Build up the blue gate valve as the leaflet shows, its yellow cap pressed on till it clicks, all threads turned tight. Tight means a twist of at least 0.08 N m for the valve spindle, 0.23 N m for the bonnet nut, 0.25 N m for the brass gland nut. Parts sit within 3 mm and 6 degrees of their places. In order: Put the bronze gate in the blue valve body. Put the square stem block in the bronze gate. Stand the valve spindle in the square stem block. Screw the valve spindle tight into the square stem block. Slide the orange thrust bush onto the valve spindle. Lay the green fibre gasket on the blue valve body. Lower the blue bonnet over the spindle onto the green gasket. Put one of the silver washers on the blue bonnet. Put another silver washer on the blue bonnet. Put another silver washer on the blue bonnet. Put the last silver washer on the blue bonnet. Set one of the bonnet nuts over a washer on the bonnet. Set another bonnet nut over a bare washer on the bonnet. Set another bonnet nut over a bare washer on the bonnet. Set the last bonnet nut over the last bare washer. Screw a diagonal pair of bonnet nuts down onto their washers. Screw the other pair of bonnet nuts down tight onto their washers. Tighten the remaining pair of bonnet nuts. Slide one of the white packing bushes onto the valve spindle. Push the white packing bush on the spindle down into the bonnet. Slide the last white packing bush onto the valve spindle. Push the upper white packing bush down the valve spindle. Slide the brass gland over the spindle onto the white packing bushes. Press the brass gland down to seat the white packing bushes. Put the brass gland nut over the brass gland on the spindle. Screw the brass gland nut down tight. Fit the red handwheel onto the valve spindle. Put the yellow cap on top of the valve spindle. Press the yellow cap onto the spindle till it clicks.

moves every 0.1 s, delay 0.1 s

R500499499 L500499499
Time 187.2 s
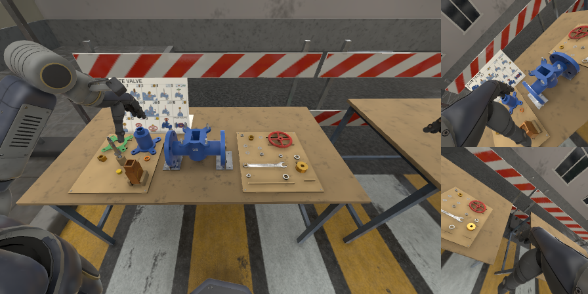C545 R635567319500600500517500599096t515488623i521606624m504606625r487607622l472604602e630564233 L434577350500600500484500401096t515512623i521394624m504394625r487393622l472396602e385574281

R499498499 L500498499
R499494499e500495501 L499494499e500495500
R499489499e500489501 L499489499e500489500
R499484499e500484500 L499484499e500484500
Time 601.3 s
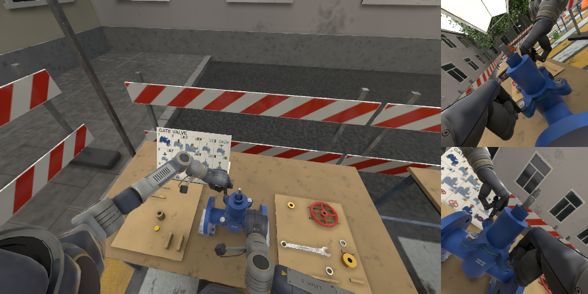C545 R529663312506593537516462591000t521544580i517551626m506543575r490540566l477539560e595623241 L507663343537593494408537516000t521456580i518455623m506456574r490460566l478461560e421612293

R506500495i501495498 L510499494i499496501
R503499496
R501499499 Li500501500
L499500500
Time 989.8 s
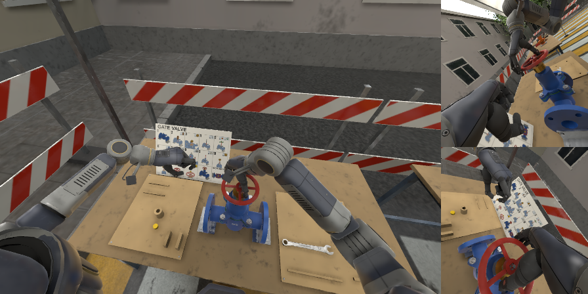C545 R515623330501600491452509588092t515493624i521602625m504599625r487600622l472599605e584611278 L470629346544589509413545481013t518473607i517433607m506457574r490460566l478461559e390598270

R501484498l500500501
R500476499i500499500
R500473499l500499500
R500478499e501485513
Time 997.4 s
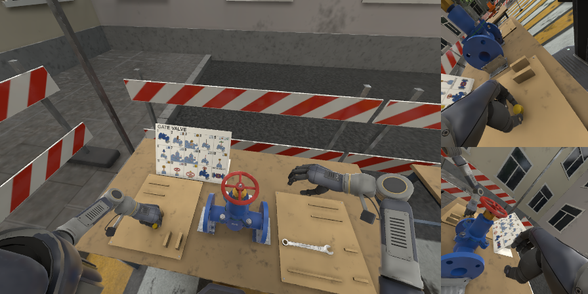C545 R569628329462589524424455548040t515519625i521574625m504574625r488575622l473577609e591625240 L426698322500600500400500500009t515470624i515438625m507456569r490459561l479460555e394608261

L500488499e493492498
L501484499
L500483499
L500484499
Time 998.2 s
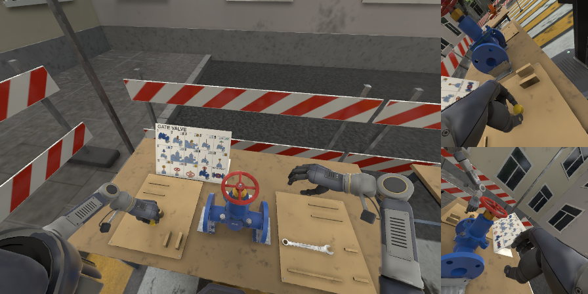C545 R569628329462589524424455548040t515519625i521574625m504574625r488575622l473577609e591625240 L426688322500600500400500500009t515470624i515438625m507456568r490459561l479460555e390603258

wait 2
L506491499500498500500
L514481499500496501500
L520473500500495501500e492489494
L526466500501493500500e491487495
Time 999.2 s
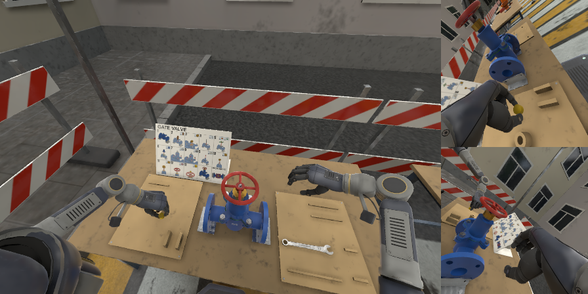C545 R569629329462589524424455547040t515519625i521574625m504574625r488575622l473577609e591626240 L442668323499600500401499486009t515470624i515438625m507456568r490459561l479460555e385596255

L531459500500491500500
L532460500500491500500
L533461500500491499500
L533461500500491499500e498484523
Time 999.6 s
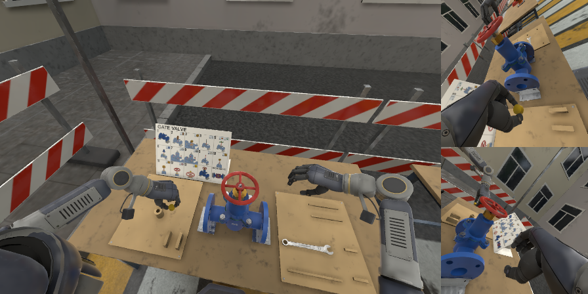C545 R569629329462589524424455548040t515519625i521574625m504574625r488575622l473577609e591626240 L456650323499600500404499472008t515470624i515438625m507456568r490459561l479460555e383590259

L534462500500491500500
L535463500500490500500
L537465500500489500500
L538467500500489499500
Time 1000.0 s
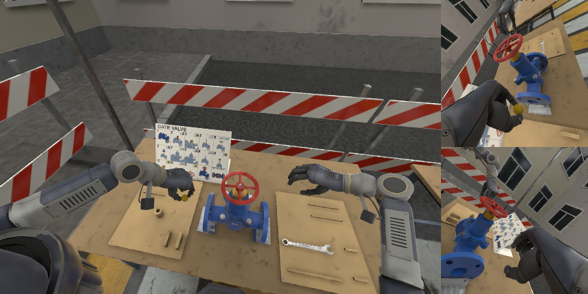C545 R569628329462589524424455548040t515519625i521574625m504574625r488575622l473577609e591625240 L471633324499600501409500459008t515470624i515438625m507456568r490459561l479460555e383582271

L539468501500489499500
L540469501500489500500
L542471500500488500500e532483551
L543472500500488499500e538480549
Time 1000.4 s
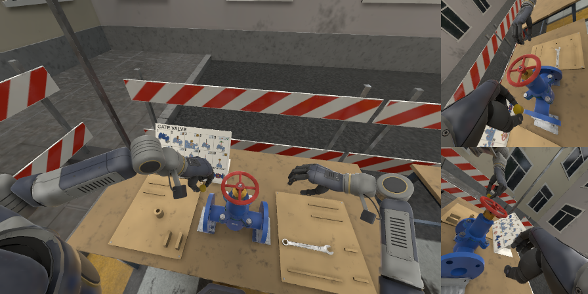C545 R569628329462589524424455548040t515519625i521574625m504574625r488575622l473577609e591625240 L488619325499600501417500445008t515470624i515438625m507456568r490459561l479460555e392578290

L542472500500488499500e543480545
L542475500500488500500e548481541
L541488500500488500500e549487534
L536503500500489499500e544495524
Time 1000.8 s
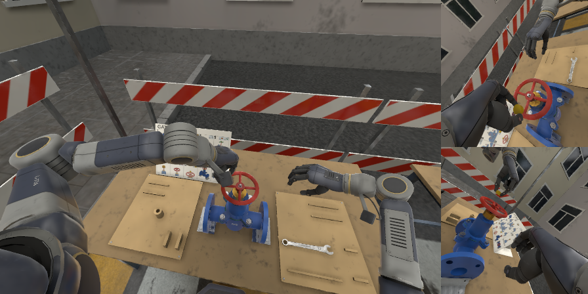C545 R569629329462589524424455548040t515519625i521574625m504574625r488575622l473577609e591626240 L507607325499600501428500431008t515470624i515438625m507456568r490459561l479460555e411569311

L522516499500494500500e527505512
L508521499500498500500e509510503
L500516499
L498507499
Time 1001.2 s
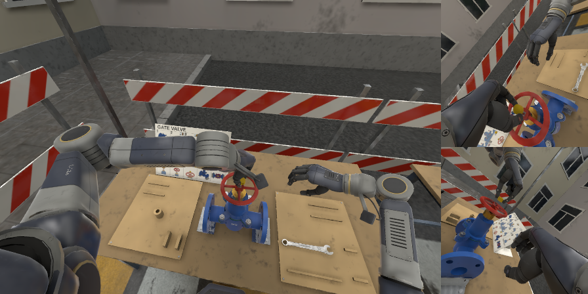C545 R569629329462589524425455548040t515519625i521574625m504574625r488575622l473577609e590626240 L518612325499600500436500423008t515470624i515438625m507456568r490459561l479460555e423569317

L498502499
hold
hold
hold
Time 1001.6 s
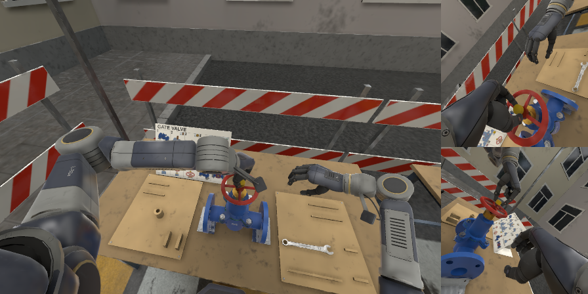C545 R569628329462589524425455548040t515519625i521574625m504574625r488575622l473577609e591626240 L518614326500600500436500423008t515470624i515438625m507456568r490459561l479460555e423570317

hold
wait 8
L498501500499500500500
L497502501498500500500
L497503500
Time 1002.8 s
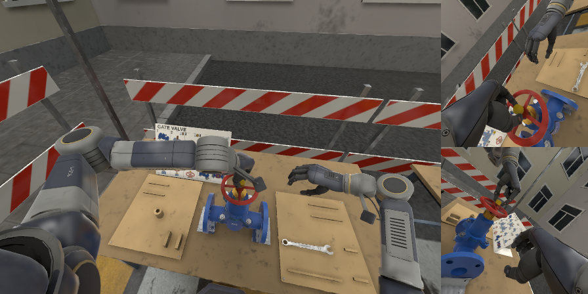C545 R569628329462589524425455548040t515519625i521574625m504574625r488575622l473577609e591626240 L517614326500600500436499423008t515470624i515438625m507456568r490459561l479460555e422571317

L498503499
L499502499
L500502499
L500502499
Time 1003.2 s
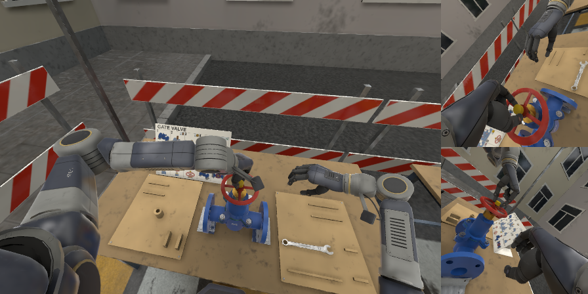C545 R569628329462589524425455548040t515519625i521574625m504574625r488575622l473577609e591626240 L517616326500600498436498423008t515470624i515438625m507456568r490459561l479460555e422572316

L500502499
L499502499
hold
hold
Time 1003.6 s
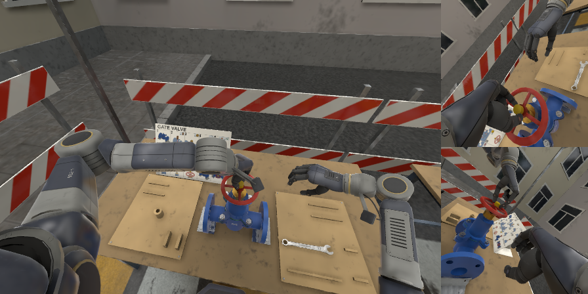C545 R569628329462589524425455548040t515519625i521574625m504574625r488575622l473577609e591626240 L517617326499600498436498423009t515470624i515438625m507456568r490459561l479460555e422572316

L500500499
hold
hold
hold
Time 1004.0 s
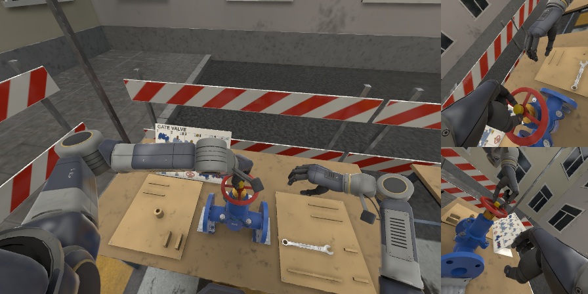C545 R569628329462589524425455548040t515519625i521574625m504574625r488575622l473577609e591626240 L517617326500600498436499423008t515470624i515438625m507456568r490459561l479460555e422572316

Lt500497500i500502500
Lt500499500i500501500
Lt500502500i500499500
Lt500503500i500497500
Lt500504500i500496500
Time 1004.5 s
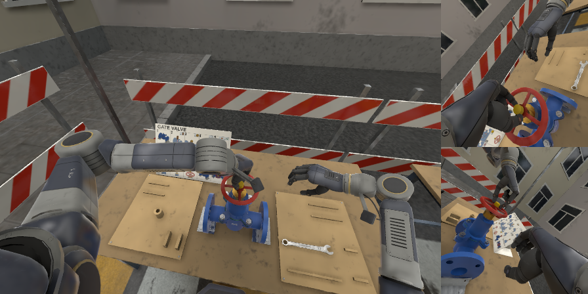C545 R569628329462589524425455548040t515519625i521574625m504574625r488575622l473577609e591626240 L517617326500600498436499423011t515472625i515437626m507456568r490459561l479460555e422572316

Lt500506500i500493500m500500502r500500501l500500501
Lt500504500i500494500r500500502l500501502
Lm500500502r500500504l500501503
Lm500500502r500500502
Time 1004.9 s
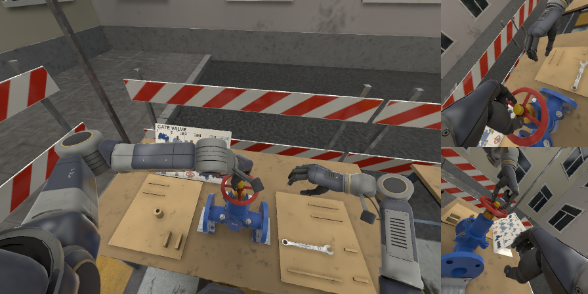C545 R569628329462589524425455548040t515519625i521574625m504574625r488575622l473577609e591626240 L517617326500600498436499423019t515477625i515430626m507456570r490459562l479460556e422572316

Lm500500502r500500502l500500502
Lm500500502r500500502
Lm500500502l500500501
L499496499m500500502
L499490499
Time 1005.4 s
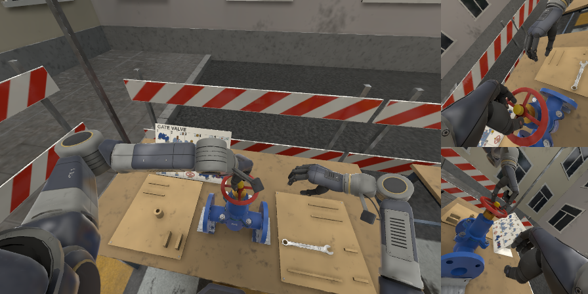C545 R569628329462589524425455548040t515519625i521574625m504574625r488575622l473577609e591626240 L517617326500600498436498423020t515478625i515429626m507456573r490460566l478461559e422572316

L499486499
L500486498
L500489498
L499493499
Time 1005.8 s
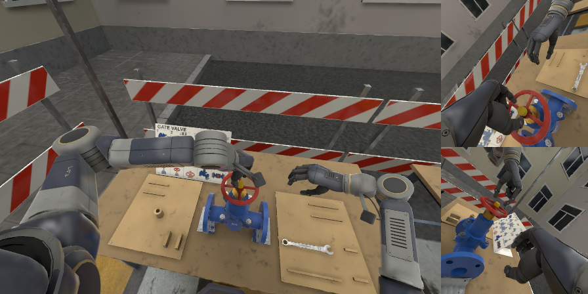C545 R569628329462589524425455548040t515519625i521574625m504574625r488575622l473577609e591626240 L517612326500600499436499423020t515478625i515429626m507456574r490460566l478461559e422570317

hold
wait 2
L500499499
hold
hold
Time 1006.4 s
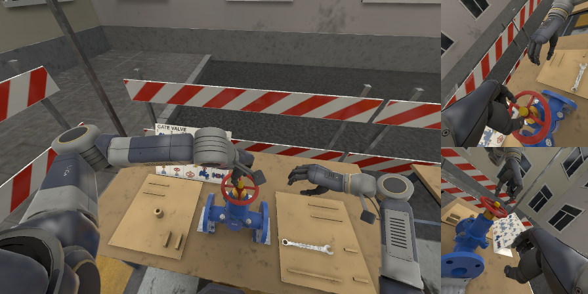C545 R569628329462589524425455548040t515519625i521574625m504574625r488575622l473577609e591626240 L517610326500600498436499423020t515478625i515429626m507456574r490460566l478461559e422569317

hold
Lt504498500i500497500m500500501
Lt529485497i500481500m499500514r500501505l500500501
Lt548464485i502455491m497471546r498491534l500500516
Lt546446468i506442479m497418544r494449554l492478541
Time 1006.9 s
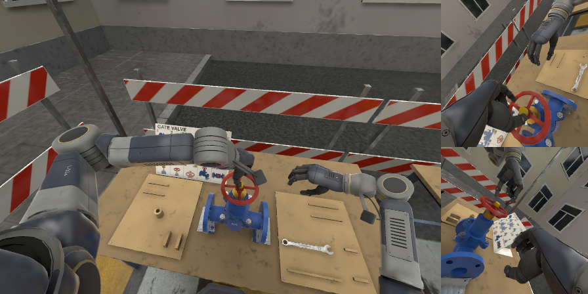C545 R569628329462589524425455548040t515519625i521574625m504574625r488575622l473577609e591626240 L517610326500600498436499423018t533470624i515416626m506457584r490461570l478461560e422569317

Lt519439457i509453475m499399514r493405531l483435536
Lt494451462i509473481m501425485r495412500l481424511
Lt487472478i506489490l488441485
Lt492491494i501500501m500493495l497475485
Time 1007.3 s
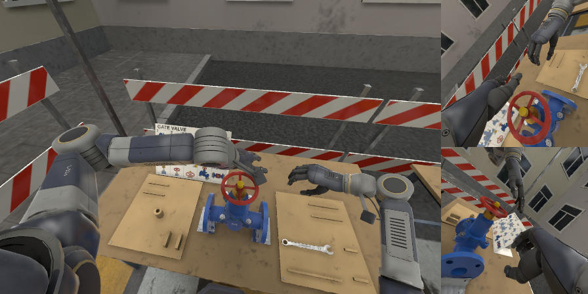C545 R569628329462589524425455548040t515519625i521574625m504574625r488575622l473577609e591626240 L517610326500600498436498423030t565402577i525360601m504356610r483368609l461393598e422569317

Lt498507506i494523518m499521513r500506504l500494495
Lt494521513i491555529m499569515r502545517l503520513
Lt483535512i492580521m501596481r505586496l511562511
Lt471543502i497565507m503575454r506583459l516577481
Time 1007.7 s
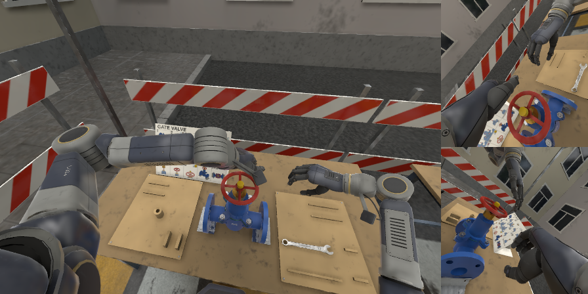C545 R569628329462589524425455548040t515519625i521574625m504574625r488575622l473577609e591626240 L517610326500600498436499423000t555411585i518396624m503402626r484392619l462393598e422569317

Lt472537494i501536498m502533455r505548451l512555460
Li500509498l509519463
Lt490511497i500503499m500501493
Lt495503497r500500494l501500495
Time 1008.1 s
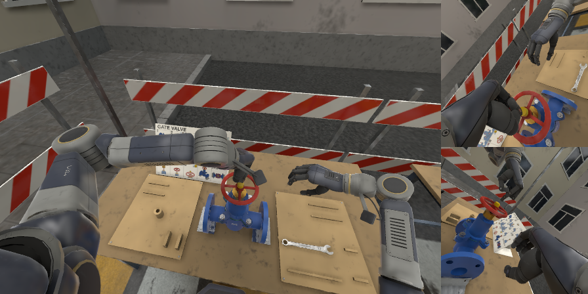C545 R569628329462589524425455548040t515519625i521574625m504574625r488575622l473577609e591626240 L517610326500600498436499423000t526454583i517448626m506456576r490460572l477461563e422569317

L499500499502500498500t498501499l500500498
L498501498506500495500t499501498e491505495
L497503496510500492500
L496504495514500489500t499500499i500499500
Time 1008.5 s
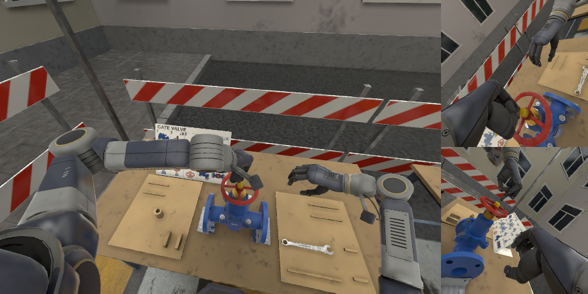C545 R569629329462589524425455547040t515519625i521574625m504574625r488575622l473577609e590626240 L517611326505600505436507424000t523456581i517453624m506456575r490460567l478461560e420571316

L496504495514500489500
L497503496512500490500t499499500e486518487
L499502498509500493500i500498501e491515490
L500501498505500496500
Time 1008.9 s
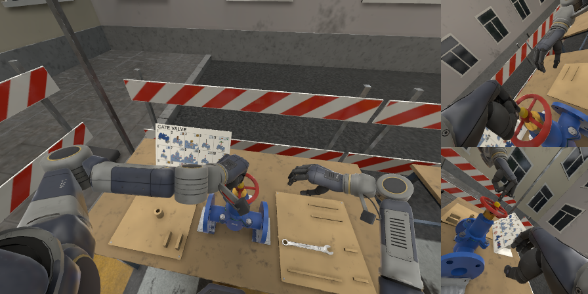C545 R569628329462589524425455548040t515519625i521574625m504574625r488575622l473577609e591625240 L516612325520595524439531427000t522456581i518454624m506456575r490460567l478461560e413579310

L500501499
L500503499
L499504499
L499504499
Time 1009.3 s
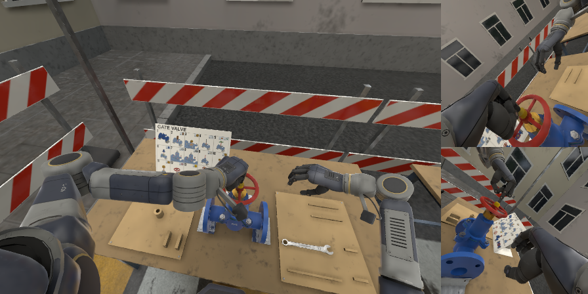C545 R569628329462589524425455548040t515519625i521574625m504574625r488575622l473577609e591625240 L517614325522594526440534428000t521456581i518452625m506456575r490460567l478461560e412582308

L499504498
L499505498
L498507498
L498509499
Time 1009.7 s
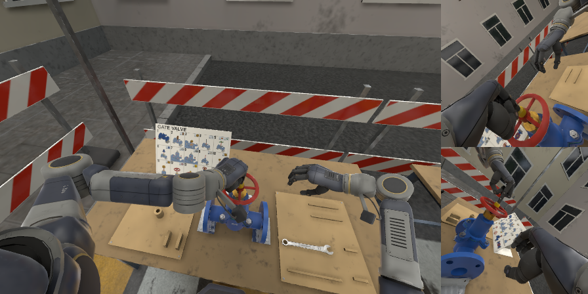C545 R569628329462589524424455547040t515519625i521574625m504574625r488575622l473577609e591626240 L517615325523594527440535428000t521456581i517451625m506456575r490460567l478461560e412584308

L498511499i500503499e500501499
L498512499
L498513499
L498514500i500506498
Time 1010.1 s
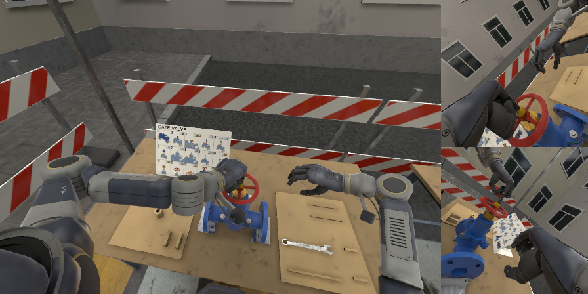C545 R569628329462589524425455547040t515519625i521574625m504574625r488575622l473577609e591626241 L516615325524593528440537429000t521456581i517449626m506456575r490460567l478461560e411584308

L498515500
L498515499i501507498
Li501508497
L499514501
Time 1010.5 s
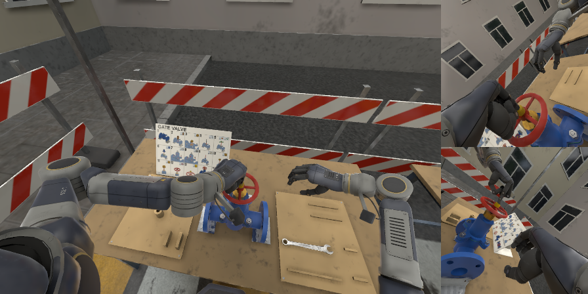C545 R569628329462589524424455547040t515519625i521574625m504574625r488575622l473577609e591626241 L516615325524593528440537429000t521456581i516448626m506456575r490460567l478461560e410585307

L499514502i501510497
L499514502i501509497
hold
L497515499
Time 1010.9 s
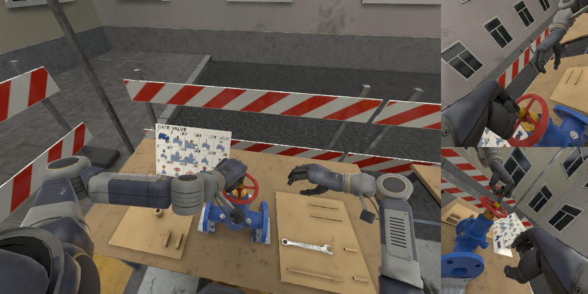C545 R569628329462589524425455547040t515519625i521574625m504574625r488575622l473577609e591625241 L516615326524593528440537429000t521456581i517451625m506456575r490460567l478461560e410584307

hold
L496515498
hold
L498514500
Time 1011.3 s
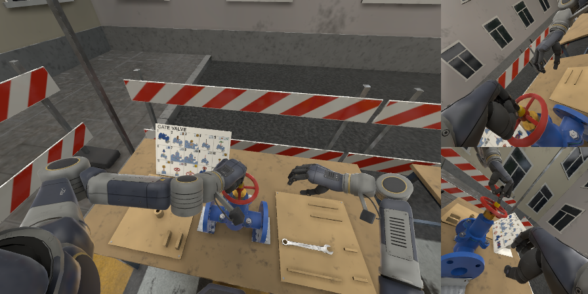C545 R569628329462589524425455547040t515519625i521574625m504574625r488575622l473577609e591625241 L516615325524593528440537429000t521456581i517449625m506456575r490460567l478461560e410585307

L500514501i502511496
L501515501
L500515500i502511496
L499515498
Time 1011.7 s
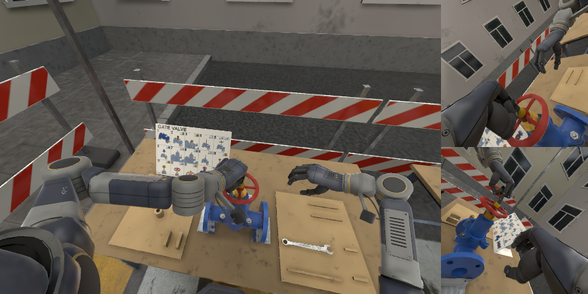C545 R569628329462589524424455547040t515519625i521574625m504574625r488575622l473577609e591625241 L517615326524593529440537429000t521456581i517450625m506456575r490460567l478461560e411585308

L498515497i502511495
L498515497i502511496
Li502512495
L498515499
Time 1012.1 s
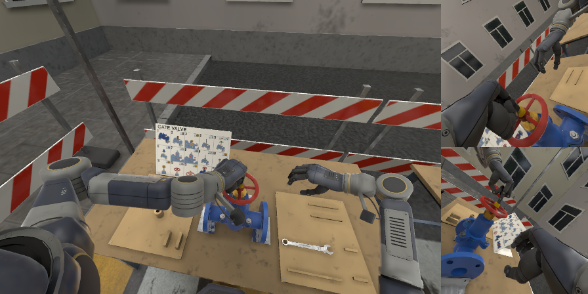C545 R569628329462589524425455548040t515519625i521574625m504574625r488575622l473577609e591625241 L516615325524593529440537429000t521456581i517449626m506456575r490460567l478461560e411585307

L499515501i503515494
Li502514494
Li502514494
hold
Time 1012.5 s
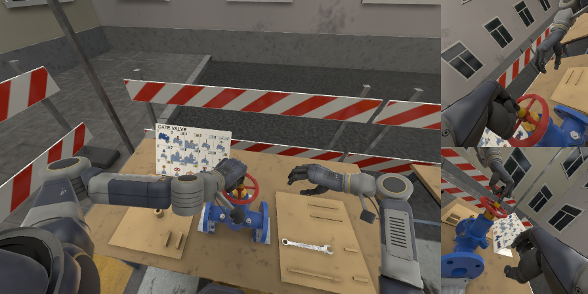C545 R569628329462589524425455547040t515519625i521574625m504574625r488575622l473577609e591625241 L517615325525593528440538429000t521456581i517450625m506456575r490460567l478461560e411585307

Li503514494
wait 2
L498511499
L499506500i503514494
L499502501
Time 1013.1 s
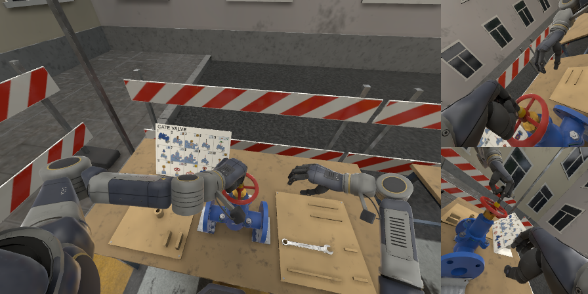C545 R569628329462589524425455548040t515519625i521574625m504574625r488575622l473577609e591625241 L516615326524593528440537429000t521456581i517451625m506456575r490460567l478461560e411584307

L499497499i503515493
L499494498e503491505
L499491498500500501500i500502499
L500493499496500503500i499495503
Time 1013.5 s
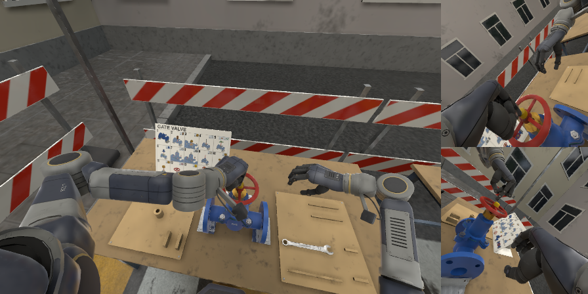C545 R569628329462589524425455548040t515519625i521574625m504574625r488575622l473577609e591625240 L516613325522594526440534428000t521456580i519464619m506456575r490460567l478461560e412582308

L502496501492500507500i499494503
L503497503489500510500i499495502
L503496502487500511500i500498501
L502496501488500510500i499495502
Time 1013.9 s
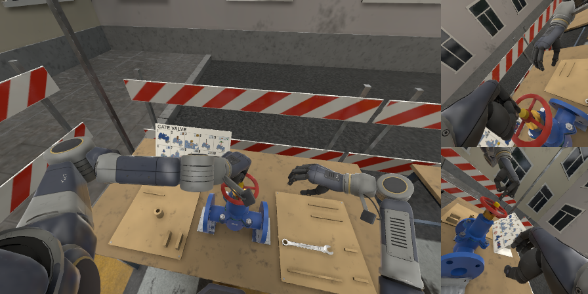C545 R569628329462589524425455548040t515519625i521574625m504574625r488575622l473577609e591625240 L517611326511599513437517424000t521456580i518456623m506456575r490460567l478461560e416575313

L501497500490500508500i499496501
L500498499494500505500
L500499499497500502500
Le502495501
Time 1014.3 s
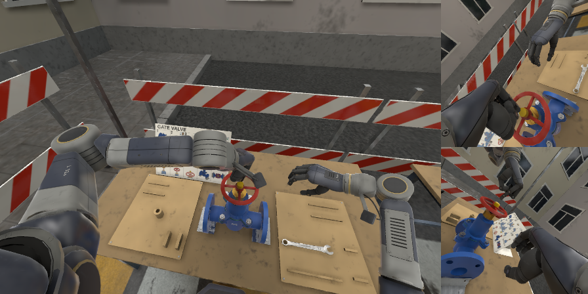C545 R569628329462589524425455548040t515519625i521574625m504574625r488575622l473577609e590625240 L517610326500600501436501423000t521456581i517454624m506456575r490460567l478461560e422569317

Li500498501
hold
hold
hold
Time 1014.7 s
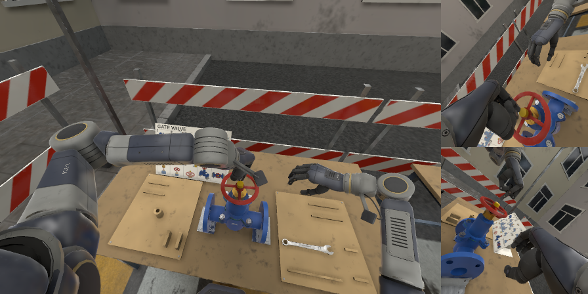C545 R569628329462589524425455548040t515519625i521574625m504574625r488575622l473577609e591625240 L517609326500600500436500423000t521456581i518452625m506456575r490460567l478461560e422567317

Lt499500502i499497501
Lt499502518i498483504
Lt496519538i497463504
Lt495542540i498451499l501500500
Lt496552523i500460495
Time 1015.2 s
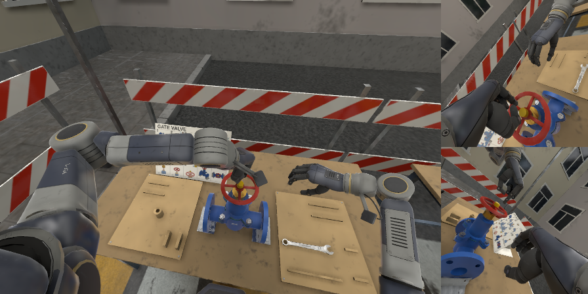C545 R569628329462589524425455548040t515519625i521574625m504574625r488575622l473577609e591625240 L517610326500600500436500423008t519464610i515426629m506456575r490460567l478461560e422567317

hold
Lt499520498
hold
hold
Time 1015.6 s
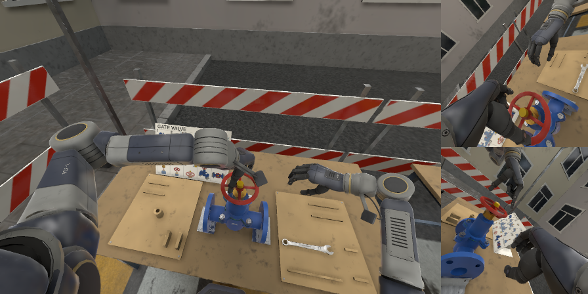C545 R569628329462589524425455548040t515519625i521574625m504574625r488575622l473577609e591625240 L517610326500600500436500423069t515511623i515399625m506456575r490460567l478461560e422567317

hold
L498503499t500492501i500507500
L498506499t500484501i500511500
L498507499t500485501
L499507499t500487500i500510499
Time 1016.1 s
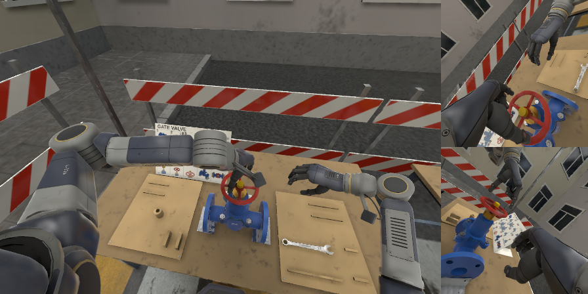C545 R569628329462589524425455548040t515519625i521574625m504574625r488575622l473577609e591625240 L517611326500600500436500423058t515504624i515406626m506456575r490460567l478461560e422568317

L499507499t500487500i500512500
L499507499t500486500i500513500
L499506498t500488500i500513500
L500505499t500490500i500511500
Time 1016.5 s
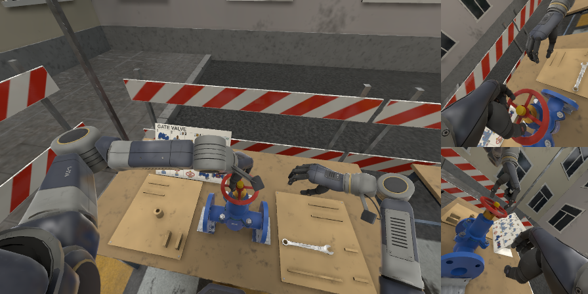C545 R569628329462589524425455548040t515519625i521574625m504574625r488575622l473577609e591625240 L517614326500600500436500423037t515489624i515418625m506456575r490460567l478461560e421570316

L500504499t500492500i500505500
L500503499t500498500i500504500
L499502499t500497500
L499501499i500504499m500500499r500500499l501500499
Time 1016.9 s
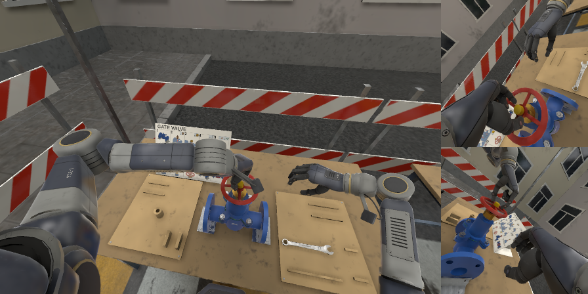C545 R569628329462589524425455548040t515519625i521574625m504574625r488575622l473577609e591625240 L517616326500600500436500423019t515477624i516430625m506457574r490460567l478461560e421572316

Li499501500m501500500l501500500
Lt500497499i500503499l500500499
Lt500499500i500499501l500500501
Lt500501500m499500500l500500501
Lm499500500l501500500
Lt500501500
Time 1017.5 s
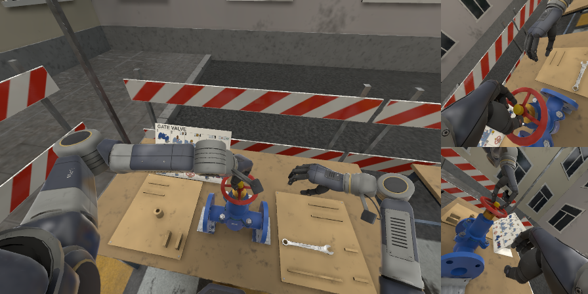C545 R569628329462589524425455548040t515519625i521574625m504574625r488575622l473577609e591625240 L517617326500600500436500423015t515474624i516431626m507457574r490460566l479461560e421572316

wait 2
Lt500495500i500507499
hold
Li500506500
Lt500496500i500504500
Lt500499500i500501500
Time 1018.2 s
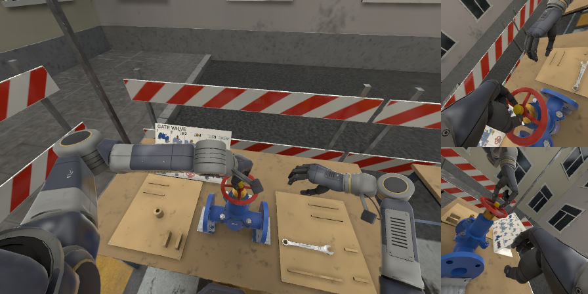C545 R569628329462589524425455548040t515519625i521574625m504574625r488575622l473577609e591625240 L517617326500600500436500423010t515471624i516436626m506457574r490460566l479461559e421572316

Lt500495499i500505498m500500498r500500498l500499498
Lm500500497r500500497l500500497
Lt501493498i501507498m500500497r500500497
Lm500500497r500500497l500500498
Lm500500497l500499498
Lt500494499m500500497r500499498l500499498
